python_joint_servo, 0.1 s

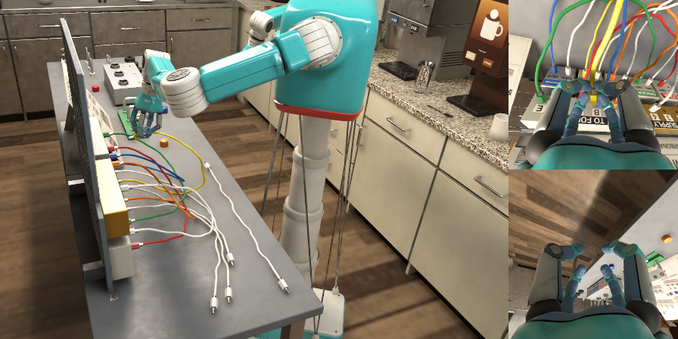R joints 23 72 -43 142 51 -91 48, 305 -331 244, 22 -10 -97, 92 35 17, 38, tips 0 -25 123, 26 0 123, 0 26 123, -26 0 123. L joints 59 42 -65 94 58 -91 61, 496 229 225, 16 18 -97, -99 0 -16, 12, tips 0 11 122, 10 0 122, 0 -15 123, -17 0 123. Torso joints 675. Base. Camera -42 1386 881, 14 -84 -52, -98 -21 6
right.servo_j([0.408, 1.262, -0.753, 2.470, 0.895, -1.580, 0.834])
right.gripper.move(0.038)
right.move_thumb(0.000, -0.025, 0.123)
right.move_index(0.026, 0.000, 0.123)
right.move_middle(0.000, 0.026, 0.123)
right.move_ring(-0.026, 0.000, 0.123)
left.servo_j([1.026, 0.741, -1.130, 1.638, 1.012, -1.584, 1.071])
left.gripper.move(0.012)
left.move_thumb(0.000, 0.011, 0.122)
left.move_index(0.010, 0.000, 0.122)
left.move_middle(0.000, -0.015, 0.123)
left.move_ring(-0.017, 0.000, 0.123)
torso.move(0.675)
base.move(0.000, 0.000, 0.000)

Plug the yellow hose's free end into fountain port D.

right.gripper.move(0.037)
right.move_thumb(0.000, -0.026, 0.123)
right.move_middle(0.000, 0.026, 0.124)
right.move_ring(-0.025, 0.000, 0.123)
left.servo_j([1.090, 0.641, -1.145, 1.437, 1.016, -1.520, 0.876])
left.gripper.move(0.000)
left.move_thumb(0.000, -0.011, 0.107)
left.move_index(-0.019, 0.000, 0.098)
left.move_middle(0.000, 0.019, 0.097)
left.move_ring(0.016, 0.000, 0.098)
